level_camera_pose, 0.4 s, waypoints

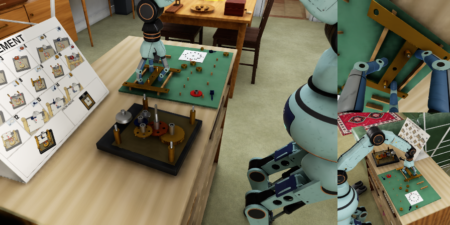R -62 473 842, 0 100 0, -95 0 31, 80, tips 0 -23 147, 52 30 147, -52 30 147. Base. Camera 500, -1 61 79, 100 1 0
R485618460500600500405500531080t500500500i500500500m500500500 B500500500

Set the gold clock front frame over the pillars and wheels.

R485618460500600500405500531050t500519498i493496500m506496500
